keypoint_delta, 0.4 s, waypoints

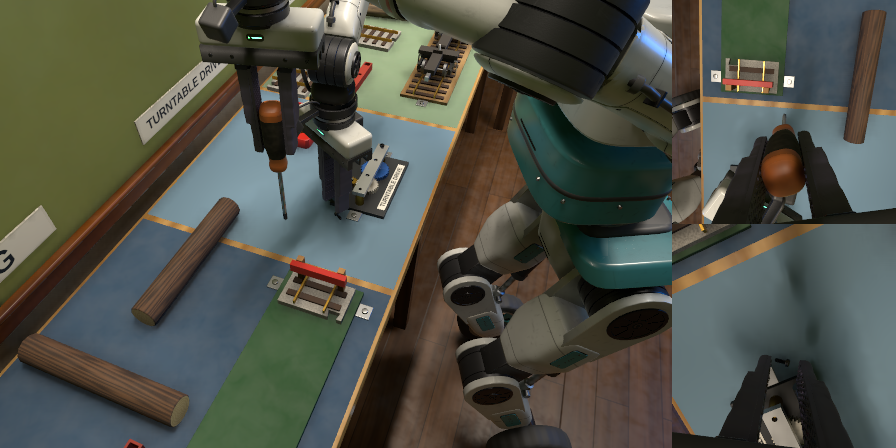R -11 607 624, 0 100 0, -59 0 81, 26. L -84 400 519, 0 100 0, -99 0 16, 29. Base. Camera 1455, -1 73 68, 100 2 0

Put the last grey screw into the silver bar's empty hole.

R499535498499500500501500502 L500500500528500495471500504 B500500500
